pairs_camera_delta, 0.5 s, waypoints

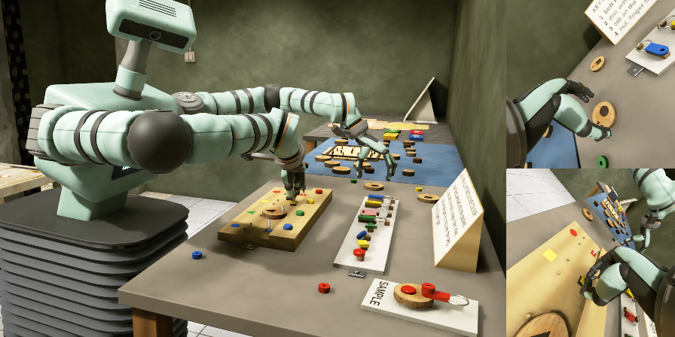R 93 71 966, 6 97 25, 44 -25 86, 0, tips 15 31 90, 16 44 92, 5 37 56. L 325 17 1155, -1 97 23, -94 -8 33, 61, tips 13 -3 104, 20 -77 106, 5 -76 105. Base. Camera 1118, 1 -97 -23

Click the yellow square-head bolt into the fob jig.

R: position x=+1 y=+4 z=+1 rotation rx=+0.6 ry=+0.0 rz=-1.7 grip=+1 thumb thumb_x=+0 thumb_y=+2 thumb_z=-1 index index_x=+0 index_y=-2 index_z=-2 middle middle_x=+0 middle_y=+0 middle_z=+0 | L: position x=+0 y=+0 z=+0 grip=+1 thumb thumb_x=+0 thumb_y=+1 thumb_z=+0 index index_x=+0 index_y=+0 index_z=+0 middle middle_x=+0 middle_y=+0 middle_z=+0 | base forward=+0 left=+0 turn_left=+0.0
